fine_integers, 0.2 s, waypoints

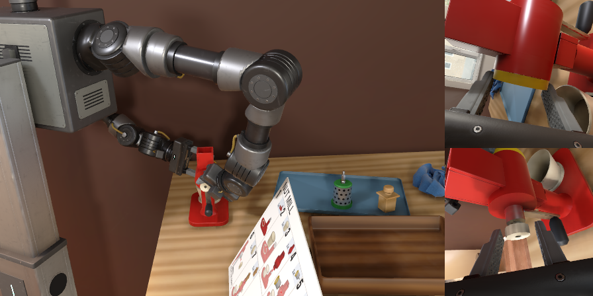R 236 -375 148, 45 75 -49, 31 -64 -70, 43. L 355 -311 145, 1 -97 -23, -12 23 -97, 64. Base. Camera -780 -957 769, 82 42 -40, 44 -90 -4
23581,-37534,14840,-21584,-1076,-7101,4290,35455,-31095,14548,1562,-24134,19015,6405,0,0,0

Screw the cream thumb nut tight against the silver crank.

23579,-37417,14817,-22031,-1454,-8021,4291,35371,-31068,14519,1500,-24135,18995,5410,-5,-4,2
